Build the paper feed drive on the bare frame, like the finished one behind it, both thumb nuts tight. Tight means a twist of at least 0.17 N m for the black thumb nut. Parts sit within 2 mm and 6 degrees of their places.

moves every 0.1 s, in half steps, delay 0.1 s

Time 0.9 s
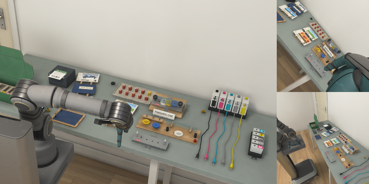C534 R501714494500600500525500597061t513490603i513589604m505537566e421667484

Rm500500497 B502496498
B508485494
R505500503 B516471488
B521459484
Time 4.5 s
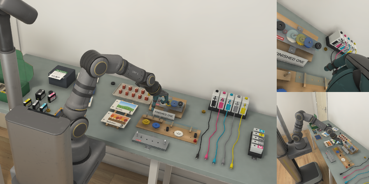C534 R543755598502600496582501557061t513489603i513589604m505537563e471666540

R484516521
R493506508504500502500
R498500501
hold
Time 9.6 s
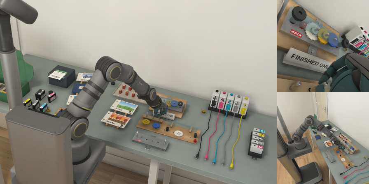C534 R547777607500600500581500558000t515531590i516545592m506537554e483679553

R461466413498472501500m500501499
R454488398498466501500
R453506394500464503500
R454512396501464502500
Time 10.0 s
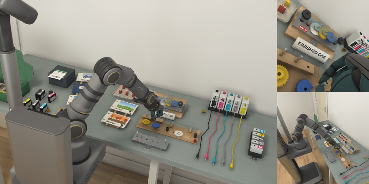C534 R539772589500600499568501573000t515531590i516545592m506538553e484670529

R456514404501468502500
R461514416500470500500
R468514435500476500500
R479516455500484500500
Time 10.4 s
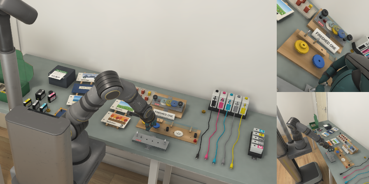C534 R533775574500600499555501584000t515531590i516545592m506538553e486671512

R488512476501492502500
hold
hold
R500502500
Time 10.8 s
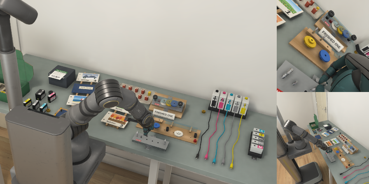C534 R531776570500600500550500587000t515531590i516545592m506538553e486674503

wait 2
R501504502
R501510502
R503512503
R503514503
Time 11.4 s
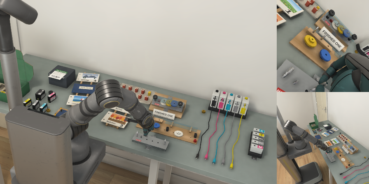C534 R531778570500600500550500586000t515531590i516545592m506538553e487674503

R503514503
R501512502
R501510502
R501508502
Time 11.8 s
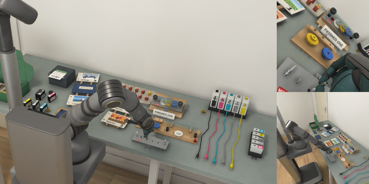C534 R531780570500600500550500586000t515531590i516545592m506538553e489675504

R501506502
R501504502
hold
R498502501
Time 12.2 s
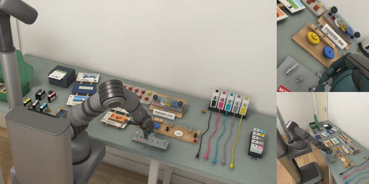C534 R531781570500600500550500586000t515531590i516545592m506538553e490675505

R500504500
R500504500
Rt500503499i501495497
hold
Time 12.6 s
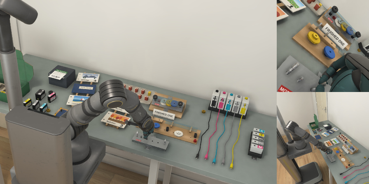C534 R531782570500600500550500586000t515531590i516545592m506538553e490676505

hold
hold
R500502500
R499506498
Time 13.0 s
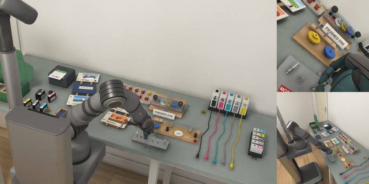C534 R531782570500600500550500586000t515530590i517545591m506538553e490676505

R499510498
R498510501
hold
R500502500
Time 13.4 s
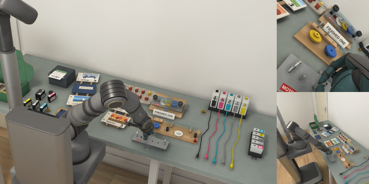C534 R531783570500600500550500586000t515530590i517545591m506538553e491676506

hold
hold
hold
Rt500502499i500497498
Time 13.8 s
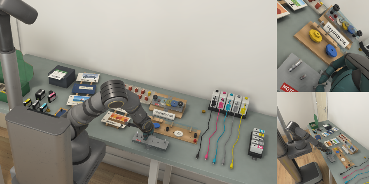C534 R531784570500600500550500586000t515530590i517545591m506538553e491676506

Rt500501500i500499500
Rt500499500i500501500
Rt500498500i500502500
Rt500497500i500503500
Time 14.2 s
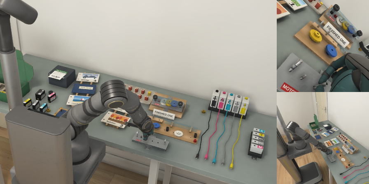C534 R531783570500600500550500586000t514529591i517546592m506538553e491676506

Rt500497500i500503500
Rt500495500i499507500m500499503
Rt500498500m500499506
R500496503m500498506
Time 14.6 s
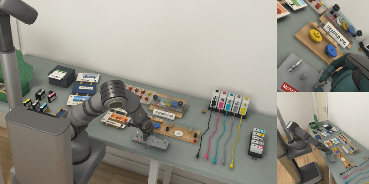C534 R531784570500600500550500586007t514525590i516552592m506537555e491676506

R500478503i499502500m500500506
R500462510m500500504
R500460538500504500500
R499468575500508500500m500500502
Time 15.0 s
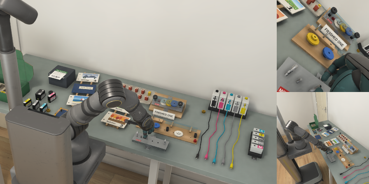C534 R531779571500600500550500586007t514525590i515554592m506536561e489675505

R499480607500512500500
R497486621499514498500
R498490625499516498500
R498490622500516497500
